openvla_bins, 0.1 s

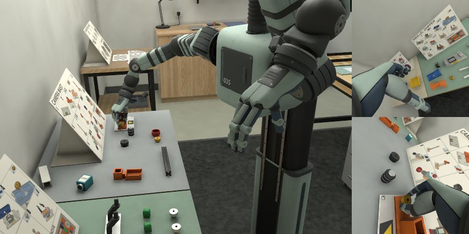R -246 28 1577, 3 91 42, -61 34 -71, 11, tips 14 24 105, 14 56 105, 5 38 58, -8 35 53. L 132 30 567, 3 91 42, 87 -23 43, 81, tips 13 10 103, 18 -89 104, 3 -89 105, -11 -90 102. Base. Camera 710, -3 -91 -42

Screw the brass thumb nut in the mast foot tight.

128 128 128 128 128 128 52 128 127 128 127 129 128 128 128 128 128 128 128 128 128 128 128 128 128 255 128 128 128 128 128 128 128 128 128 128 128 128 128 128 128
